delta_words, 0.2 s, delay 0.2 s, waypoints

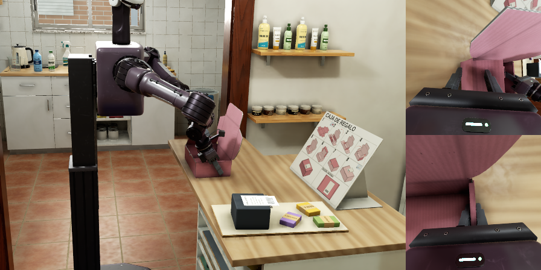R 94 682 1770, 50 86 12, 25 0 -97, 12. L 48 615 2006, 55 71 -43, 6 -55 -83, 51. Base. Camera 1583, 1 29 96, 100 -4 0

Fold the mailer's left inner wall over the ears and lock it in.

R down 6 away 2 tipaway 1 tipright 3 close 1 L right 3 down 10 near 15 ccw 1 tipright 3 open 4 B500500500
